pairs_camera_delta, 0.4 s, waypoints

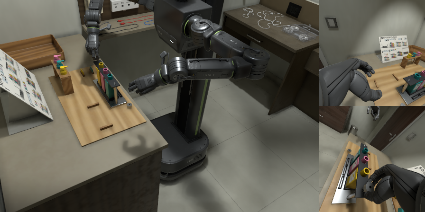R -328 -257 1367, -5 75 66, 2 66 -75, 18, tips 12 22 104, 20 53 105, 5 52 105, -8 35 47, -18 35 43. L -86 -80 1050, -37 18 91, 86 -31 41, 42, tips 12 -12 104, 20 -67 105, 5 -66 105, -9 -34 55, -18 -33 50. Base. Camera 1698, 4 -75 -66

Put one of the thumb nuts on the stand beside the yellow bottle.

R: position x=+0 y=+7 z=+7 rotation rx=-0.1 ry=+0.3 rz=+0.3 grip=-14 thumb thumb_x=+2 thumb_y=+24 thumb_z=-8 index index_x=-2 index_y=-13 index_z=-5 middle middle_x=-1 middle_y=-10 middle_z=-4 ring ring_x=+0 ring_y=-1 ring_z=+1 little little_x=+1 little_y=-1 little_z=+1 | L: position x=+0 y=+0 z=+0 thumb thumb_x=+1 thumb_y=+0 thumb_z=+0 index index_x=+0 index_y=+0 index_z=+0 ring ring_x=+0 ring_y=+0 ring_z=+0 little little_x=+0 little_y=+0 little_z=+0 | base forward=+0 left=+0 turn_left=+0.0
